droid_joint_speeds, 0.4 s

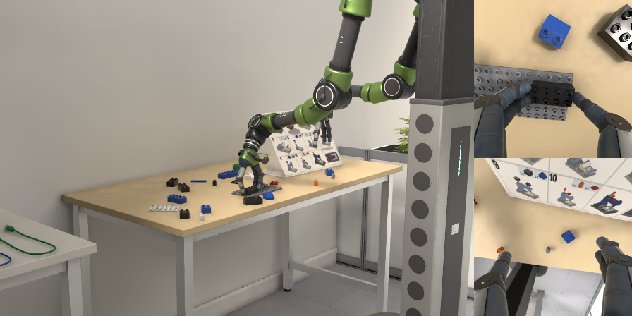R joints -1 13 80 39 -104 77, 525 -144 933, 0 0 -100, 34 -94 0, 126, tips 0 -75 146, 12 74 147, -12 74 147. L joints 5 7 66 -40 -78 -78, 475 321 807, 0 -2 -100, -12 99 -2, 57, tips 0 36 145, 12 -38 146, -12 -38 146. Torso joints 790. Base. Camera -1123 1818 1310, 73 -66 -17, -67 -74 0

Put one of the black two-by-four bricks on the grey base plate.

[0.00, -0.01, 0.01, 0.00, 0.00, 0.00, 0.00, 0.000, 0.000, 0.000, 0.000, 0.000, 0.000, 0.000, 0.000, 0.000, 0.00, -0.01, 0.04, 0.00, -0.02, -0.02, 0.65, 0.000, 0.077, 0.022, 0.000, -0.068, 0.014, 0.000, -0.068, 0.014, 0.001, 0.000, 0.000, 0.000]
